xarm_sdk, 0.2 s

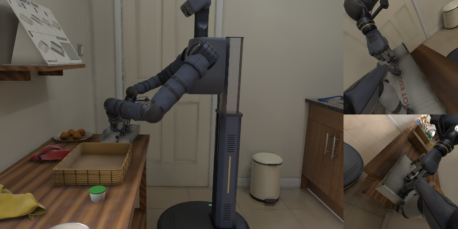R 447 -162 23, 13 -16 -98, 17 98 -13, 18, tips 15 35 125, 24 68 126, 6 68 125, -10 40 66, -22 39 60. L 468 -10 14, 1 -3 -100, 9 100 -3, 96, tips 16 10 122, 24 -105 124, 6 -107 125, -10 -40 67, -21 -39 60. Base. Camera 279 1444 430, -6 -98 -20, -100 6 1
right.set_servo_cartesian([446.7, -162.1, 23.2, -172.2, 9.0, 171.4])
right.set_gripper_position(159)
right.move_thumb(15.1, 35.3, 124.7)
right.move_index(24.4, 68.1, 126.2)
right.move_middle(6.3, 68.4, 125.1)
right.move_ring(-9.8, 40.0, 66.1)
right.move_little(-21.5, 39.0, 59.7)
left.set_servo_cartesian([468.1, -9.8, 14.2, -178.5, 0.7, 174.8])
left.set_gripper_position(850)
left.move_thumb(16.1, 10.0, 122.0)
left.move_index(24.0, -105.4, 124.3)
left.move_middle(6.1, -106.6, 125.2)
left.move_ring(-9.7, -39.9, 66.6)
left.move_little(-20.9, -39.1, 60.0)
base.move(0.0, 0.0, 0.0)

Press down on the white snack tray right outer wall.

right.set_servo_cartesian([447.7, -163.6, 21.2, -172.0, 8.9, 171.5])
right.set_gripper_position(46)
right.move_thumb(16.1, 44.5, 121.8)
right.move_index(23.5, 59.2, 124.2)
right.move_middle(6.3, 63.4, 124.1)
right.move_ring(-9.8, 40.1, 65.9)
right.move_little(-21.4, 39.0, 59.7)
left.set_servo_cartesian([466.5, -7.2, 4.1, -179.6, 0.0, 174.8])
left.set_gripper_position(764)
left.move_thumb(17.0, 8.4, 122.7)
left.move_index(23.6, -105.6, 124.3)
left.move_middle(6.3, -100.5, 127.1)
left.move_ring(-9.7, -40.2, 66.5)
left.move_little(-21.5, -38.7, 60.7)
